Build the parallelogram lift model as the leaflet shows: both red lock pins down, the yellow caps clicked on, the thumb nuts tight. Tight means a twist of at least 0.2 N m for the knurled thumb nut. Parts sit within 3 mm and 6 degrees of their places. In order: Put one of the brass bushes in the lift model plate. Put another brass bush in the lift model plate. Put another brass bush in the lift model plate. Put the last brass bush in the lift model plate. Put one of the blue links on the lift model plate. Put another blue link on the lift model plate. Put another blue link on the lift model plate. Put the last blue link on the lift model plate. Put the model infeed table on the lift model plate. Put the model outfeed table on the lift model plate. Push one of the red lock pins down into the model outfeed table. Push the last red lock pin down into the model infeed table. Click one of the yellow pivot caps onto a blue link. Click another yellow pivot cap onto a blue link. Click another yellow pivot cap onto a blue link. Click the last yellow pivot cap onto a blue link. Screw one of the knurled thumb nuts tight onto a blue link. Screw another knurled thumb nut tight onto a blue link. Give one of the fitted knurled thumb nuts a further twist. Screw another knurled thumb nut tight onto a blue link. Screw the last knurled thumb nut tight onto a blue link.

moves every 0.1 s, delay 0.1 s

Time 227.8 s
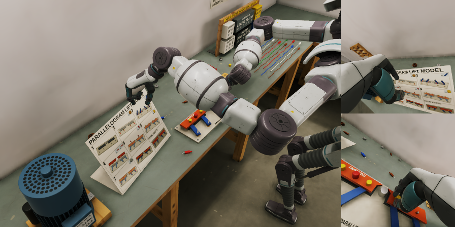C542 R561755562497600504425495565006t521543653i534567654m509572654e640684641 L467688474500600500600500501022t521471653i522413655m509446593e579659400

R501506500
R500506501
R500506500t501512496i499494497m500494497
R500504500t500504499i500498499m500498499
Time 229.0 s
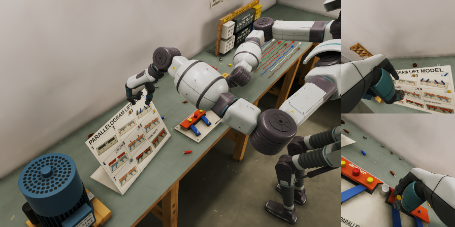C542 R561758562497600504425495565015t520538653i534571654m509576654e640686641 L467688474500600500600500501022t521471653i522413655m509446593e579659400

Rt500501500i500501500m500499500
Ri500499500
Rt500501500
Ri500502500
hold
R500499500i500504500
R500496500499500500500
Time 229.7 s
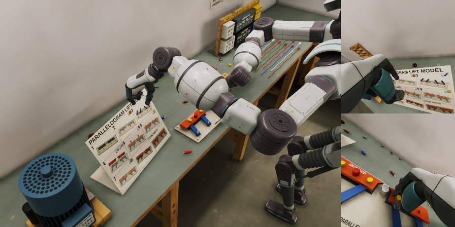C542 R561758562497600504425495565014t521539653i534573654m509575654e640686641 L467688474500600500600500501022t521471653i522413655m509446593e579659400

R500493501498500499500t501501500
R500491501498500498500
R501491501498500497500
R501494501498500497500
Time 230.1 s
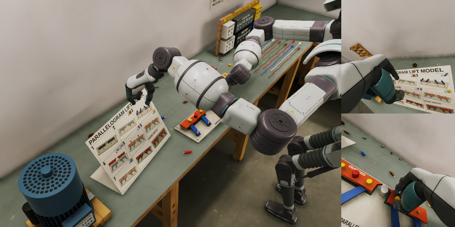C542 R561755562498600502425497566015t521540653i534576654m509575654e640684642 L467688474500600500600500501022t521471653i522413655m509446593e579659400

R500497500
hold
Rt500502500i500499500m500499500
Rt500505500i500496500m500495500
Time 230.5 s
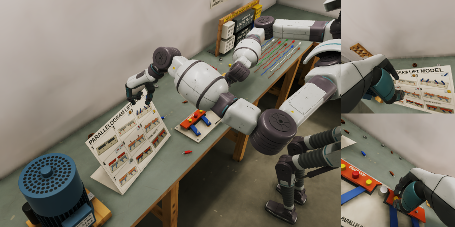C542 R562754562501600500425500566015t521540653i534576654m509575654e641684643 L467688474500600500600500501022t521471653i522413655m509446593e579659400

hold
Rt500505500i500495500m500495500
Rt500504500i500495500m500495500
Rt500504500i500495500m500498500
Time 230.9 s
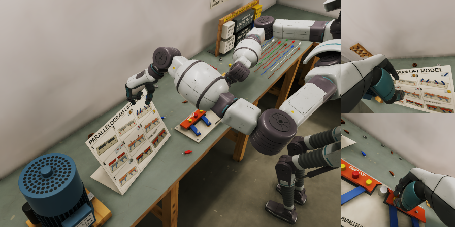C542 R561754562501600500425500566005t521545653i534572655m509571654e641684643 L467688474500600500600500501022t521471653i522413655m509446593e579659400

Rt500504500i500495500m500501500
Rt500501500i500499500m500499500
R500501500t501510497i499495498m499493498
R500503500t502523490i497489495m499486494
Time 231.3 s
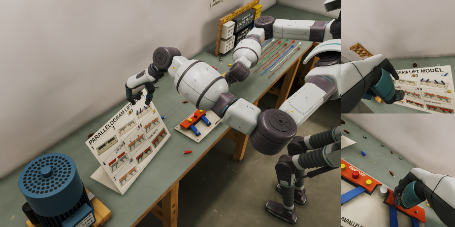C542 R561754562501600500425500566000t522549653i534566655m509569655e641684643 L467688474500600500600500501022t521471653i522413655m509446593e579659400

R500505500t505536482i496483492m498481490
R500507500t504528486i496486494m499487493
R500509500t505535481i495482492m498484491
R499512500
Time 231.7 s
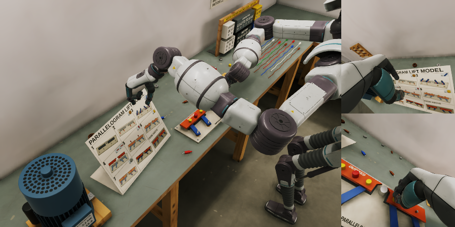C542 R562754562500600500424500566000t522555651i534565654m510562652e641684643 L468688474500600500600500501022t521471653i522413655m509446593e579659400

R500514501i497481491m498486492
R501515502i499480490
R501516502
R499516503i495483492
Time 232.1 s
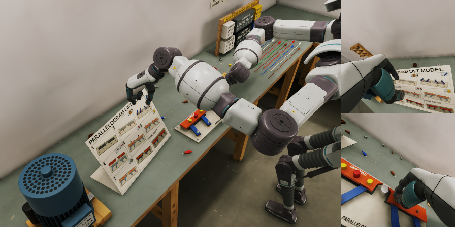C542 R562755561500600500424500565000t521557650i534564653m507561651e641684642 L468688473500600500600500501022t521471653i522413655m509446593e579659400

hold
hold
Rt506531483
R499514504
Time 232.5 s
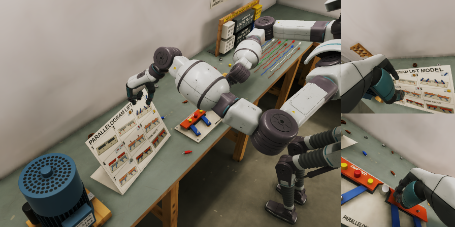C542 R562755561500600500424500565000t521557650i532565654m506560651e641685642 L468688473500600500600500501022t521471653i522413655m509446593e579659400

R499507504t504522490i498487494m501492496
R499499505t502503498i500497498m502502500
R500492506t501490503i501505500m502510503
R502487508i501503501m501508503
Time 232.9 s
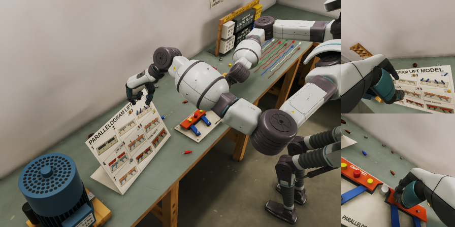C542 R562755561501600500424500565000t522556651i533566654m508561652e641684643 L467688473500600500600500501022t521471653i522413655m509446593e579659400

R506488517t499489503i500505501m501509503
R511494528t499489501i500507500m501508501e520496523
R516499542t500489500i500510500m500510500e531496533
R519500551500500500500t500488500i500511500m500511500e538495537
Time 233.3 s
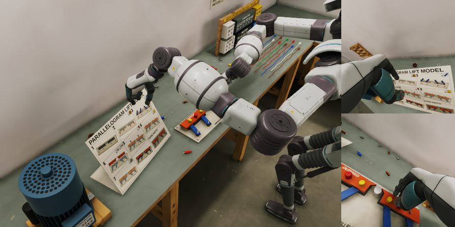C542 R564750568500600500425500566006t521545653i533571654m509572655e645681648 L467688473500600500600500501022t521471653i522413655m509446593e579659400

R521500556i500508500
R522500557
R522500557i500502500
R521500557
